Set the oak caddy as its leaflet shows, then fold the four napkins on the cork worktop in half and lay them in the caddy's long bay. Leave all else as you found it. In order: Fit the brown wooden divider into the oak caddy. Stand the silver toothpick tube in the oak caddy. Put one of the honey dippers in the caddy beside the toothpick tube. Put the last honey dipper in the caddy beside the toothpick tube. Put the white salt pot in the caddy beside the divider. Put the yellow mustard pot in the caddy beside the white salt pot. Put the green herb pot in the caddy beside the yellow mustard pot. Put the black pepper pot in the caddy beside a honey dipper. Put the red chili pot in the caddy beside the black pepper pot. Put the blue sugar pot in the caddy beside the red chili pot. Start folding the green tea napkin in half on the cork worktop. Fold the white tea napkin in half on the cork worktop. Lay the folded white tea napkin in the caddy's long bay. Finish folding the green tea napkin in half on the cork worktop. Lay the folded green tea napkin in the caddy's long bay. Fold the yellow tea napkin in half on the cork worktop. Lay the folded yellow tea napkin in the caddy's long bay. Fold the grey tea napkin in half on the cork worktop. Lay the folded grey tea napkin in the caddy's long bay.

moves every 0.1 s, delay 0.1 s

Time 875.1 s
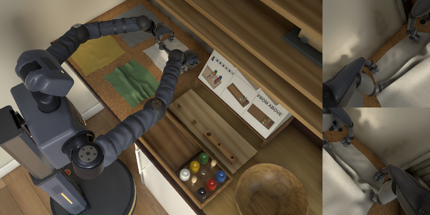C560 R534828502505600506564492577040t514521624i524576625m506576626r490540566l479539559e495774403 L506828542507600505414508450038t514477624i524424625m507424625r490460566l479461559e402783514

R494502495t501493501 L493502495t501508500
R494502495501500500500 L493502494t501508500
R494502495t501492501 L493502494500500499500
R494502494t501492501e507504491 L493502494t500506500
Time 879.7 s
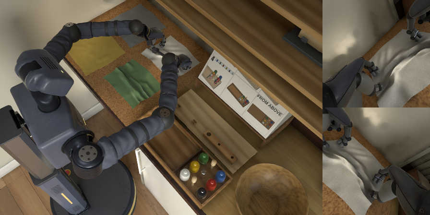C560 R525828495502600503564496577025t515526625i523567626m506566626r490540566l478539560e502774394 L496828534504600502414504450025t515473624i524434626m506434626r491460566l479461559e393784517

Rt500502499i500498499m500498499 Lt500501500i500502499m500502499
Rt500508498i500496499m500496499r500500498l501500498 Lt501494499i499505499m500504498r500500499l500500499
Rt500502500i500499500m500499500r500499500l501500500 Lt501489498i499506499m500506498r500500497l500500497
Rt501507499i500497500m500498499r500500499l500500499 Lt501485496i499507498m500507497l501500497
R501503501500500499500t500500501i500500501m500501500r500500501l500500501 Lt501489497m500505499r500500497
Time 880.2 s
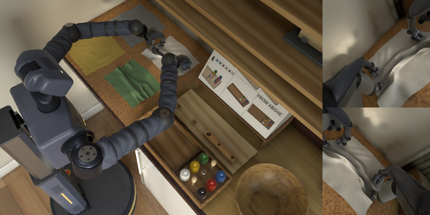C560 R525828495502600503564497577020t515529624i523564625m506564625r490540565l479539559e502775394 L496828534503600502414504450013t516467623i523439625m506439624r491460564l479461557e393784516

Rt501505499i500498500m500497500r500501500l500500499 Lt501491497i500505499m500505499r500500497l501499498
R501503500501500499500t501513497i499495499m500494499r500500497l500500498 Ll500500498
Rt502518494i499492497m500491497l501500497 L501500501500500499500t500496499i500503499m500503499r499500497l500500498
R501503501t502516495r500500497 Lt498512505i501494502m500495503r499500505l500501505
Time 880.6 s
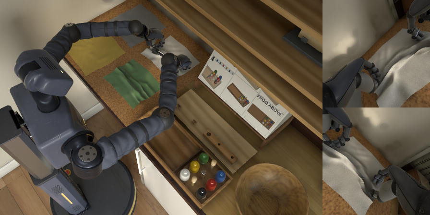C560 R525829495503600504564495577010t515535623i523560625m506559624r490540564l479539558e503775394 L496829534504600502414504450000t517456620i523444623m506444622r491460561l479461555e392784516

R501501502i500495498m500495498r500500497l501501498 Lt499507503i500497501m500497502r500500505l500500504
Rl501501498 L500500500501500499500t499507503i501497502m500499502r500500505l500500504
R501501500501500499500r500500497l500500498 L500501500t500501500i500499500m500500501
Ri499497500r500500497l500500498 L501502501t501494499i500502499m500503499r500499499l500500499
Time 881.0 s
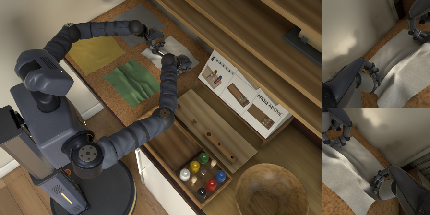C560 R525829496503600504564495577000t517542621i523557623m506557623r490540561l479540555e503775394 L496829534505600503414506450006t515462623i524441625m506442625r490460565l479461559e392784517

R501501500t500506498l500500498 Lt501487496i499506498m500506497r500500497l501500497
Ri499496499m499496499r500501498l500501498
Rt500507498m499495499l500501498 L502501501t501491497i499504499m500504498r500500497l501499497
R502502501501500500500r499501499 L501500501501500499500i499504499m500503499r500500497
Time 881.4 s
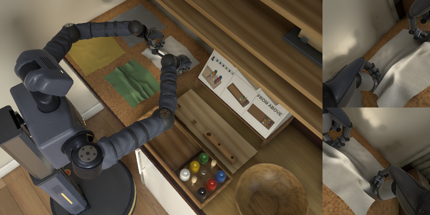C560 R525829496504600505564494577000t516542621i523556624m506556623r490540558l479540553e503775394 L497829534505600503414506450000t516454621i523444624m506446623r490460563l479461557e392784516

Ri500496499r499501499l500501499 Lt499508504i501498502m500499503r500500504l500500504
R502502500t500508498 Lt499505504i501500502m500500503
R502502500500501499500i499495499r500501499 L501501501t499503503i501501502m500502502
Rm500495498r500501499 L501502501500500500500t499499501i500505500m500504500l500500501
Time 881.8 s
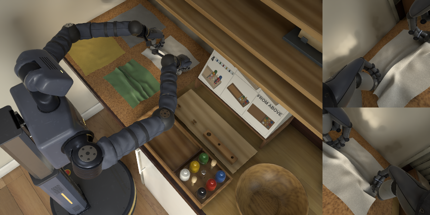C560 R525829496504600506564493577000t516543622i523556624m506555623r490542557l478542551e503775394 L497828534506600504414508450000t516457624i524444626m506446625r490460566l479461559e392784516

Rt500509497i499494498 Lt499497501i500507500m500505500e499498501
R503503500500500500500m500494498r500501499 L501503501500500499500i500507499m500506500
Lt499496499i500507498
Lt500491497i498507498m500506497r500500499l500500499
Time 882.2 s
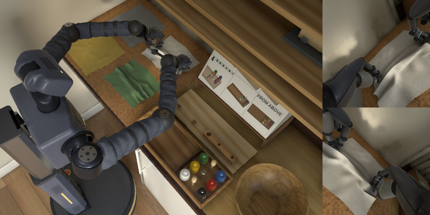C560 R525828496505600506564492576000t516543622i523556624m506555624r490542556l478542551e503775394 L497828535508600504414509450000t516457626i525448626m506450627r490460566l479461560e392784517

R502503500i499494498 Lt501484494i497509497m499509495r500500497l500500497
Lt501478492i496510496m498511494
Li496511496r500500497l501500497
Rt500510496 L501502500500500501500r500500497l501499497
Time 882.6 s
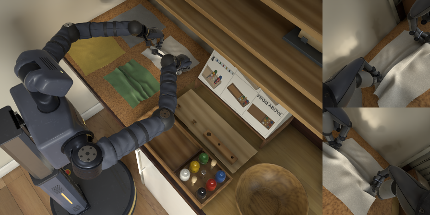C560 R525828496505600506564492577000t516542622i524556624m506554624r490543556l478542551e503775394 L497828534508600504414509450000t515454625i525451625m503454625r490460564l479461557e392784517

Ri499494498 L501498501t502482493r500500497
L501495500499500502500t502486494i497508497m502504497r500500499l500500499
L500492500t501499498i500497500m503494500r500500502l500500502
L499491499499500502500t500515500i499487500m502483501l501502503
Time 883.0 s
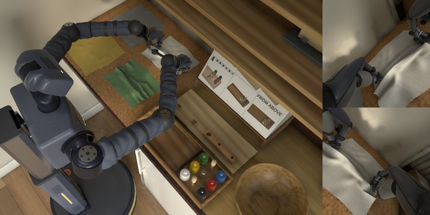C560 R526828496505600506564492577000t516543622i524556625m506554624r490543556l478542551e503775394 L497827534506600503414507450000t515453624i525450625m504455624r491460561l479460555e392783517

L498492498499500502500t499520500i500485500m501483501l500502503
Ri498494498 L499494498498500502500i499488500m501484502r500500502l500500502
L499497499498499503500i499492499m501491501l500500501
L500499499r500500502l500499501
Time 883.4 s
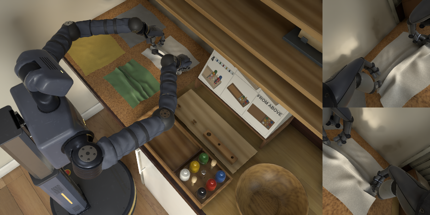C560 R526828496505600506564492577000t516543622i524556625m506554624r490543556l478542551e503775394 L496824534503600502413504450017t515469624i525437626m506439625r491460564l479462558e393782517

L500500499500500501500l500500501
hold
L500501500
hold
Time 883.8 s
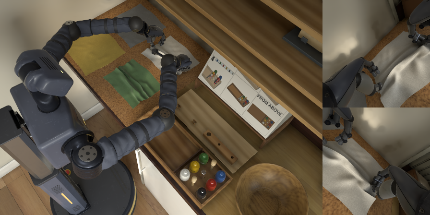C560 R526828496505600506564492577000t516542622i523556625m506554624r490543556l478542551e503775394 L495824533501600501414502450024t515473624i523433625m507434625r491460565l479461559e393781517

L501502500
L501504500
L501506500
L500507500
L500508500
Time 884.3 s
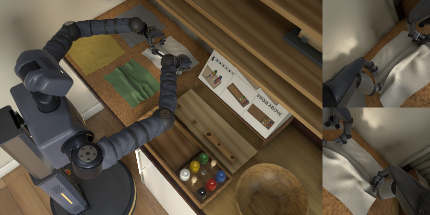C560 R526828496505600506564492577000t516542622i523556625m506554624r490543556l478542551e503775394 L495825533501600501414502450024t515473624i523433625m507434625r491460565l479461559e393782517

L501507500
L501505500
L501504500
L501503500
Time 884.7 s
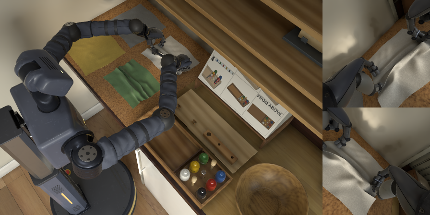C560 R526828496505600506564492577000t516542622i523556625m506554624r490543556l478542551e503775394 L495828533501600501414502450024t515473624i523433625m507434625r491460565l479461559e393783517

L501502500
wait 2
Lt501500500
L500501500t501498500i500502500m500501500
L500501500500500499500t501494499i500501500m499503499
Lt501488497i500504499m499506498r499499498l500499498
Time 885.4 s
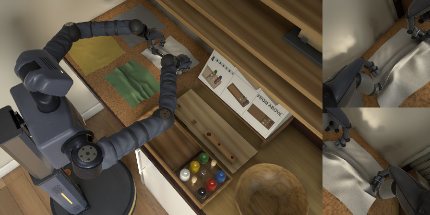C560 R526828496505600507564492577000t516542622i523556625m506554624r490543556l478542551e503775394 L495828533501600501414502450024t515472624i523434625m507434625r491460565l479461559e393783517

Lt502484495i499506498m499508497r500500497l501500497
Lt501489497i499505499m500505498r500500497l501499497
Lt501493498i499504499m500504499r500500497l501499497
Li500502500r500500497
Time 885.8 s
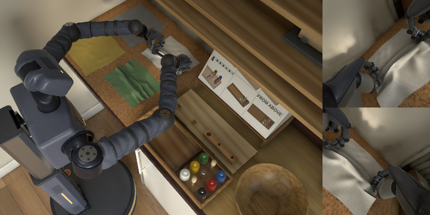C560 R526828496505600506564492577000t516542622i523556625m506554624r490543556l478542551e503775394 L495828533502600501414503450001t517457620i523440623m506442622r490460562l479461556e392783517

Lt500497500i500503500m500503500r500500497l500500498
Lr500500497l500500498
Lt500500501l500500498
L501500501t498510504i501495502m500496503r500500507l500501506
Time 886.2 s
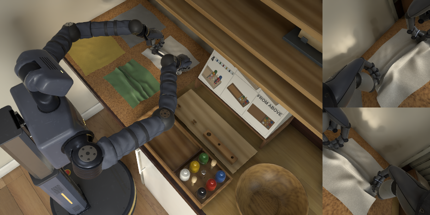C560 R526828496505600506564492577000t516542622i523556625m506554624r490543556l478542551e503775394 L495828533502600501414503450000t517455620i523442624m506445622r491460559l479460553e392783517

Lt499505503i501498501m500498502r500500506l500501506
Lt499508503i501499501m500497502r499499506
Lt500500501m500501500
Lt500495498i500503499m500503499r500499499l500500499
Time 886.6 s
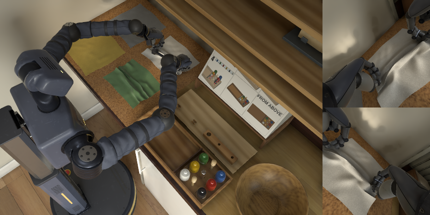C560 R526828496505600506564492577000t516542622i523556625m506554624r490543556l478542551e503775394 L495828533502600501414503450006t515462624i524440625m506442625r490460565l479461559e393783517

Lt501490497i499504499m500505498r500500497l501500497
L501501500t501493498r500500497
Lt501492497i499504499m500504498r500500497l501499497
Lt501491496i499504498m500504498r500500497
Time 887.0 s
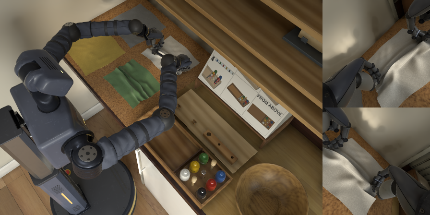C560 R526828496505600506564492577000t516542622i523556625m506554624r490543556l478542551e503775394 L495828533502600501414503450000t516455622i523444624m506446623r490460562l479461556e393783517

Lt499508502i501500501m500498502r500500504l500500504
L501500500t499504502i501498501m500498502r500500504l500501504
Lt500497500i500502500m500501500r500500501l500500501
Lt501488496i499505498m500506497r500500497l500500497
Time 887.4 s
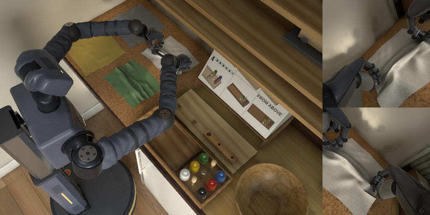C560 R526828496505600506564492577000t516542622i523556625m506554624r490543556l478542551e503775394 L495828533502600501414503450000t515458623i524443625m506445625r490460565l479461559e393783517

Lt501487495i499506498
Li499505498m500506498r500500497l501499498
Li499505498r500500497l501499498
Lt499503502i500502501m500502501r500500505l500501504
L501501500m500503501l500501505
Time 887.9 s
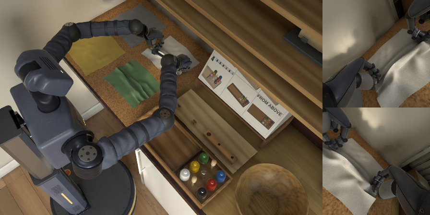C560 R526828496505600506564492577000t516542622i523556625m506554624r490543556l478542551e503775394 L496828533502600501414503450000t516454623i523445625m507447625r490460561l479460555e393783517

Lt499501502i500503501m500504501
Lt500497501i500505500m500505500
L501501500i500506499m500505499
Lm499503499
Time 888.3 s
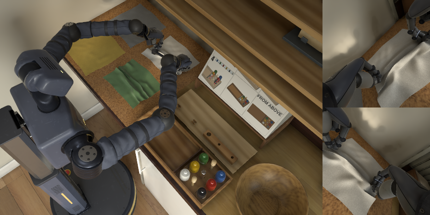C560 R526828496505600506564492577000t516542622i523556625m506554624r490543556l478542551e503775394 L496828533503600501414503450000t516457626i524448626m507450627r490460566l479461560e393783517

Lt500490497i498507498m499507497r500500499l500500499
Lt501483494i497509497m499510495r500500497l500500497
L500500501t500487495i498506498m499507496r500500498l500500498
L499498502500500501500t499503499i500493501m500493499
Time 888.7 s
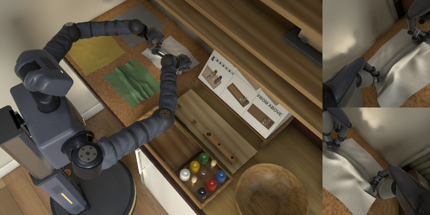C560 R526828496505600507564492577000t516542622i523556625m506554624r490543556l478542551e503775394 L496828533502600501414503450000t516456625i524449626m508451626r490460564l479461558e393783517

L500494502t499518500i501478502m500479500r500500502l500500502
L501491501t500522500i500476500m500474500
L501492501t500523499i500481498
L501494501i499491498
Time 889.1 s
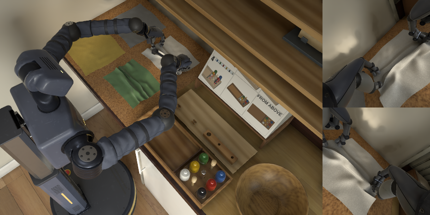C560 R526828496505600506564492577000t516542622i523556625m506554624r490543556l478542551e503775394 L495825534502600501414502450029t516473625i524430627m507429626r490460566l478461559e393782517

L501496501
hold
L501499500
hold
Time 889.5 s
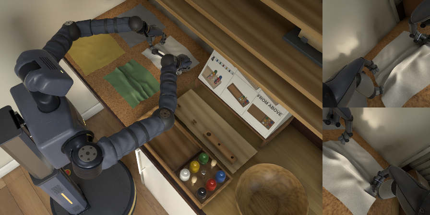C560 R526828496505600506564492577000t516542622i523556625m506554624r490543556l478542551e503775394 L495824534502600501414502450044t515483624i524424626m507424626r490460566l478461560e393782517

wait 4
L501501500
hold
L501503500
L500504500
L500506500
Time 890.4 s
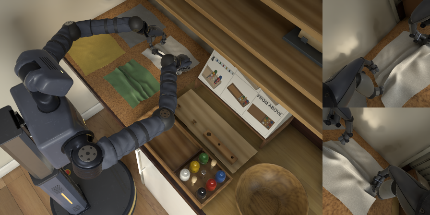C560 R526828496505600506564492577000t516542622i523556625m506554624r490543556l478542551e503775394 L496824534502600501414502450044t515483624i524424626m507424626r490460566l478461560e393782517

L501506501
L501507500499500501500
L501507500
L501506500500500500500
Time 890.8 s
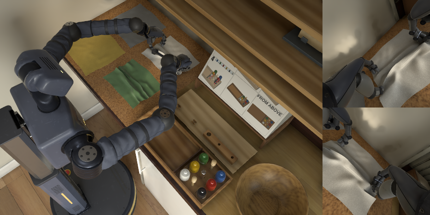C560 R526828496505600506564492577000t516542622i523556625m506554624r490543556l478542551e503775394 L495827534501600500414501450044t515483624i524424626m507424626r490460566l478461560e393783517

L501504500
L501503500
L501503500
hold
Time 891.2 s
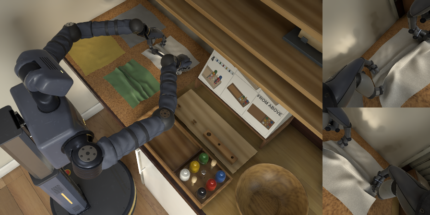C560 R526828496505600507564492577000t516542622i523556625m506554624r490543556l478542551e503775394 L496828534501600501414502450044t515483624i524424626m507424625r490460566l478461560e393783517

L500502500
Lt500499501
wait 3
L501503501501500499500
L500502501501500498500t500499500i500501500m500501500
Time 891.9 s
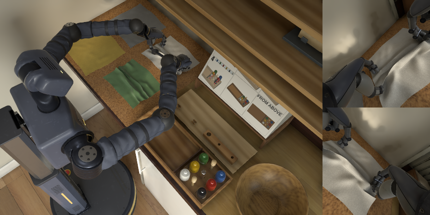C560 R526828496505600507564492577000t516542622i523556625m506554624r490543556l478542551e503775394 L496828534502600501414502450044t515483625i524424626m507424626r490460566l478461560e393783517

L500503501501500498500t500498500
hold
Rm500494497 L501503501t500493499i500504499m500503499r500500499l501500499
Lt501487498i500506499m500505499r500500497l501500497
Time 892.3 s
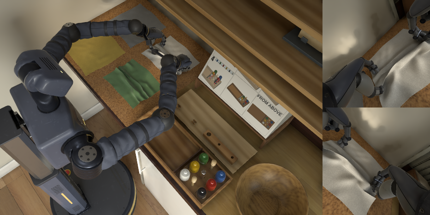C560 R526828496505600507564492576000t516542622i523556625m506554624r490543556l478542551e503775394 L496828534503600502414504450043t515483625i524425626m507425626r490460566l478461560e392784517

Lt501481496i499508498m499508498
L502503501501500499500t501482496i499508499m499508498r500500497l501500497e498498501
L501502501t501488497i499507499m500507498r500500497l501500498
Li500506500l500500498
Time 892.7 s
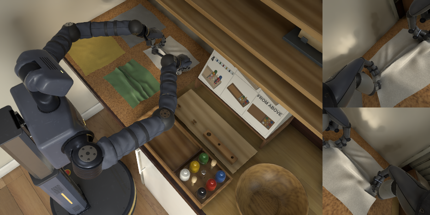C560 R526828496505600506564492577000t516542622i523556625m506554624r490543556l478542551e503775394 L496829534504600503414505450016t516465621i523433624m506434623r490460562l479461556e392783517

L501501501t500498500m500503500r500500497l500500498
Lt499501501m500501501l500500498
Lt499503502r500500497l500499498
L500502500500500499500t499503502i500501500m500500501r499499498l500499498
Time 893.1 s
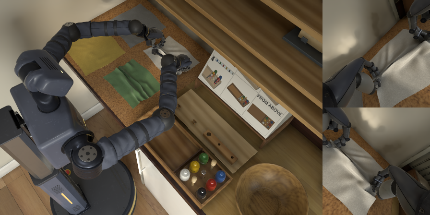C560 R526828496505600507564492577000t516542622i523556625m506554624r490543556l478542551e503775394 L496828534504600503414505450011t516463622i523437624m506437623r491460559l479460553e392783517

Lt499503501m500500501l500499499
L501502501t500501501r499498500l500499500
Li500502500m500501500
Lt500499500r500499501l500500501
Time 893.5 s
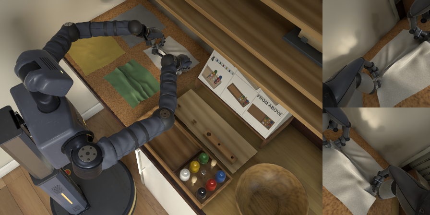C560 R526828496505600507564492577000t516542622i523556625m506554624r490543556l478542551e503775394 L496828535506600503414506450013t516465623i523437625m506437624r490459558l478459552e392783517

Lt500493498i500505499m500504499
L501502501t501490497i500506499m500505499r500499499l500500499
Lt501490496i499507498m500506498r500499498
Lt500492497i499506498l500499498
L501502500501500500500m500504499
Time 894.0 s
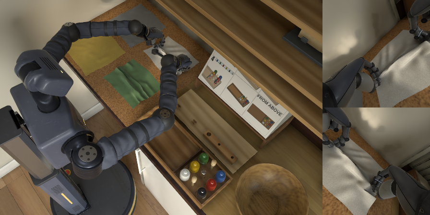C560 R526828496505600507564492577000t516542622i523556625m506554624r490543556l478542551e503775394 L496829535505600503414506450003t517459621i523441624m506441623r490457558l478459552e392783517

Li499505499r500500499
L501501501t500494498
L501502501500500500500t500493498m500504499
L501502501i500506499
Lt500492498
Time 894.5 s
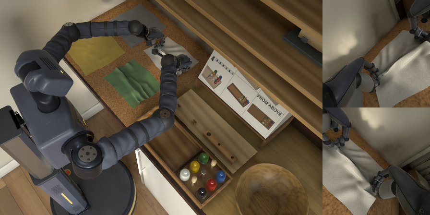C560 R526828496505600507564492577000t516542622i523556625m506554624r490543556l478542551e503775394 L497829535506600504414507450001t516458621i523442624m506442624r490457556l478458551e392783517

L501502501500500500500m499505498
Lt500491497i499506498
L501503501500500500500m500506498
Lt500490497i499506498m500506498
L501503502500500500500
Li499507498
R502503500500500500500 L501503501500500500500t500490496m500507497
hold
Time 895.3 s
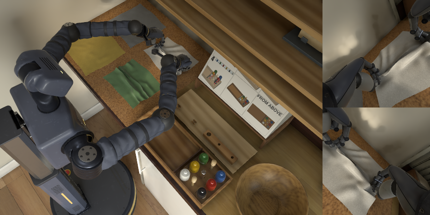C560 R526828496505600507564491577000t516542622i523556625m506554624r490543556l478542551e503775394 L497828535507600504414508450000t517458622i524444625m506443625r490457556l478458551e392784517

Lt500489496
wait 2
R502502500 L501502501
R502500500 L500500501i499507497
R502495500499500501500 L500496501
R501491500i499493498 L500491500500500501500m499507497
R500487500499500501500 L500486500
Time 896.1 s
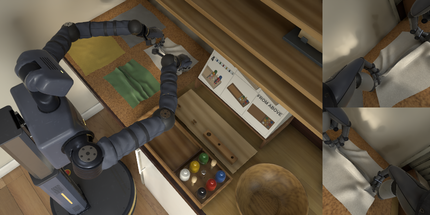C560 R526827496504600506564493577000t516542622i523556625m506554624r490543556l478542551e503774394 L497827535507600504414508450000t517458622i524443625m507443624r490457556l478458551e392783517

R499484499 L499483499499500501500
R499483500499500500500t501511496 L498483499
R500484500499500501500 L499484499499500501500i498508497
R500484500498500501500 L499485499499500502500
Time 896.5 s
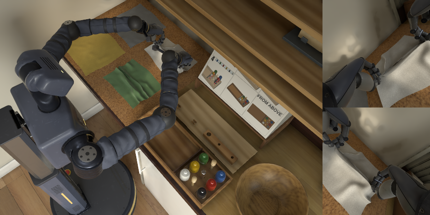C560 R526821496504600505564494577000t516542622i523555625m506553624r490543556l478542551e504771394 L496821535505600503414506450000t517458623i524443625m506444624r490457556l478458551e392781518

R500483499i499493497m499494498 L499483499
R499482499499500501500 L499482498500500501500
R500480499 L498480498499500501500
R499478499499500501500 L498478498499500501500
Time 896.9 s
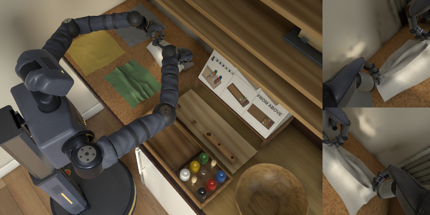C560 R526813496502600503564496577000t516546621i523553624m506551623r490543556l478542551e504766395 L496813534503600502414504450000t517458623i524443625m506444624r490457556l478458551e393777518

R499478499 L497477498
R499476500499500501500t501508497 L498476497500500501500
R499476500t499496503i500498501m501499502r500497510l501497509 L498476497e502486502
R499475499499500501500m501500502 L498475497499500501500
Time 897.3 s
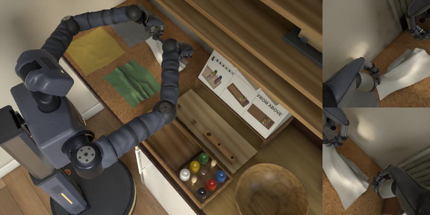C560 R525803496501600502564498577000t516546621i524553624m505550623r490543556l478542551e503760395 L495803533502600501414502450000t517458623i524443625m506444624r490457556l478458551e394773519

R499476498t499498502i500497500 L497476498
R499478499t499502499i499497499m500498499l500500501 L498478498499500501500
R500483499499500500500t500503499i499497499r500501498l500500498 L498482498
R500490500t499502499r500500497 L499490499500500501500
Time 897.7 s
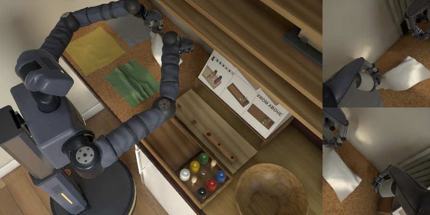C560 R525794495500600501564499577000t516544624i524553625m506550625r490540565l479539560e503756396 L494794532501600500414501450000t517458623i524443625m506444624r490457556l478458551e395769519

Rr500500497l501500497
Rr500501498l501501498
Rr500501498 L500500500
Rl500501499
